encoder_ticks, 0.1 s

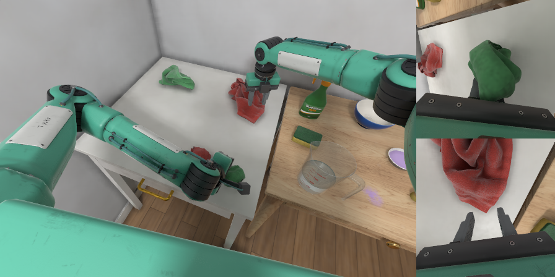R joints 92 7 -111 53 104 -75 27, 747 -50 850, 0 -1 -100, 29 -96 1, 44. L joints 72 29 -108 132 17 -81 2, 446 23 812, 62 -25 -75, -69 28 -67, 10. Torso joints 591. Base. Head 12 52. Camera 130 16 1374, 60 13 -79, 21 -98 0
3093,2128,781,2647,3233,1199,2354,44,2862,2377,819,3549,2245,1121,2070,10,591,0,0,2048,2185,2640

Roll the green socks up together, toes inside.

3091,2127,781,2646,3233,1199,2353,44,2861,2377,818,3549,2242,1121,2072,8,591,0,0,2048,2185,2640
